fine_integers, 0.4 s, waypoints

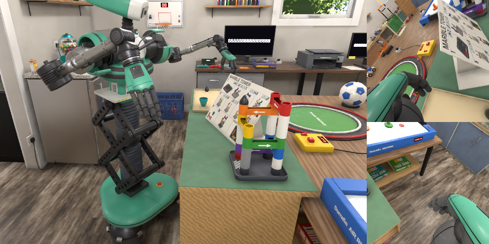R 560 -349 1074, -8 34 -94, 85 -47 -24, 96, tips 15 -12 123, 21 106 124, 4 106 125, -13 107 122, -28 104 102. L 331 538 1005, 0 -1 -100, -99 16 0, 63, tips 15 -8 124, 24 -85 126, 6 -85 125, -10 -40 66, -21 -39 60. Base. Camera 1132 -892 1338, -58 72 -38, 78 63 0
55994,-34903,107371,-24386,-13794,-1426,9600,1494,-1205,12306,2111,10566,12424,395,10633,12532,-1254,10669,12162,-2815,10437,10222,33076,53775,100483,20267,-23917,142,6250,1470,-787,12441,2429,-8537,12551,613,-8537,12510,-985,-4047,6593,-2146,-3860,5953,0,0,0

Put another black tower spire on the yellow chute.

56022,-34896,107384,-24393,-13798,-1424,9600,1492,-1200,12307,2112,10562,12425,393,10631,12533,-1256,10666,12164,-2815,10434,10224,26694,62705,88942,20290,-23959,16,6350,1466,-813,12441,2426,-8553,12552,609,-8541,12506,-999,-4085,6592,-2122,-3854,5947,-59,-1,1
